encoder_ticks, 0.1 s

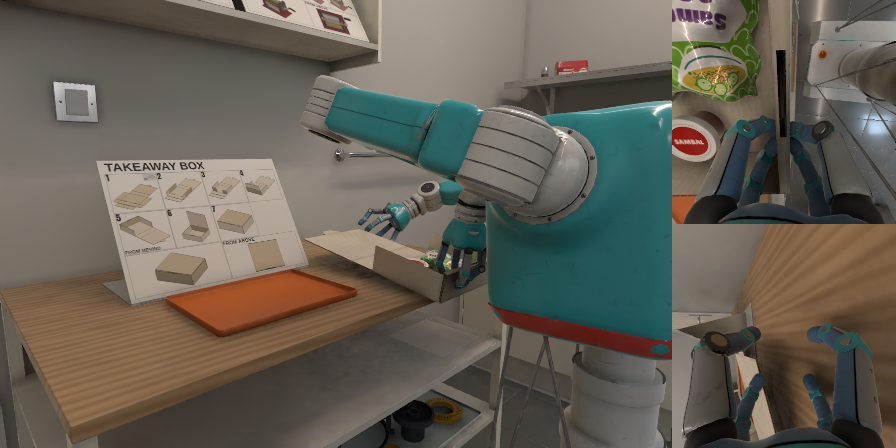R joints 76 42 -75 58 140 -34 151, 688 -114 47, 41 77 -49, -70 -8 -71, 69, tips 0 -42 123, 41 0 123, 0 41 123, -41 0 123. L joints 107 30 -91 134 -98 74 -5, 271 49 29, 17 1 -98, -66 -74 -12, 12, tips 0 12 122, 14 0 122, 0 -14 122, -12 0 122. Torso joints 331. Base. Camera -219 758 275, 76 -63 -16, -64 -77 0
2917,2525,1198,2706,3643,1662,3762,69,0,-42,123,41,0,123,0,41,123,-41,0,123,3270,2384,1009,3572,937,2891,1992,12,0,12,122,14,0,122,0,-14,122,-12,0,122,331,0,0,2048

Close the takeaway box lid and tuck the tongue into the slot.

2917,2566,1167,2811,3623,1728,3820,70,0,-41,123,41,0,123,0,41,123,-41,0,123,3268,2383,1006,3570,936,2891,1990,0,0,0,116,-5,0,111,1,5,111,4,0,112,331,0,0,2048
